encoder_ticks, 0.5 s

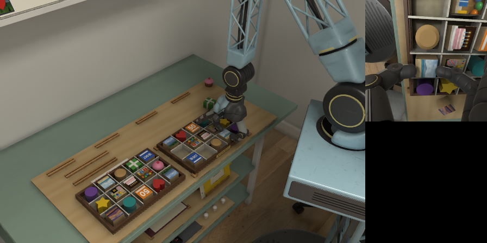R joints 21 38 -1 142 -6 -5 5, 433 -152 48, 7 -3 -100, 93 -36 8, 34, tips 0 -30 158, 30 115 165, 0 27 161, -30 115 164. Torso joints 558. Base. Camera 170 917 987, 30 -72 -63, -92 -40 2
2286,2480,2034,3668,1984,1995,2104,34,0,-30,158,30,115,165,0,27,161,-30,115,164,558,0,0,2048

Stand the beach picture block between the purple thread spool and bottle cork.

2284,2482,2033,3668,1984,1991,2104,39,0,-33,158,30,119,161,0,31,161,-30,119,161,558,0,0,2048
